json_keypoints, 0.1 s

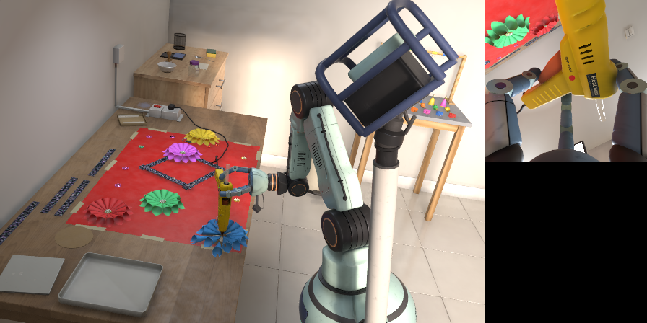R 345 -259 932, 98 19 -7, -4 51 86, 76, tips 0 -51 147, 65 36 148, -11 7 146. Base. Camera 222 1124 1722, 4 -89 -45, -99 -11 13
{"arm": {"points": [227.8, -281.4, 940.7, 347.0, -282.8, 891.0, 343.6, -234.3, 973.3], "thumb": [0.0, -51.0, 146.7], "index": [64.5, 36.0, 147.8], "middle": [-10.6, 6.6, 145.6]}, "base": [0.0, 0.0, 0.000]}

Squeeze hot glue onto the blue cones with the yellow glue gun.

{"arm": {"points": [228.0, -285.0, 940.8, 346.8, -281.3, 899.3, 344.1, -242.7, 965.1], "thumb": [0.0, -18.6, 138.7], "index": [28.9, 14.3, 148.6], "middle": [12.2, -12.9, 125.7]}, "base": [0.0, -0.1, 0.000]}
